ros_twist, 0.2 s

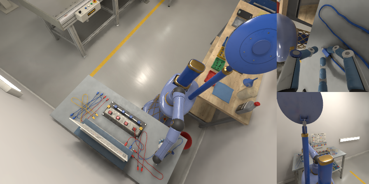R 439 154 30, -72 15 -67, 66 -15 -74, 31, tips 0 -24 146, 20 11 147, -21 12 147. Base. Camera 660 -134 1315, -35 -15 -92, -54 84 7

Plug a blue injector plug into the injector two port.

twist: {linear: {x: -0.010, y: 0.002, z: -0.041}, angular: {x: 0.01, y: -0.02, z: 0.03}}
gripper: {position: 0.022}
thumb: {thumb_x: 0.000, thumb_y: 0.009, thumb_z: 0.002}
index: {index_x: -0.011, index_y: -0.006, index_z: 0.000}
middle: {middle_x: 0.012, middle_y: -0.009, middle_z: 0.000}
cmd_vel: {linear: {x: 0.000, y: 0.000}, angular: {z: 0.00}}
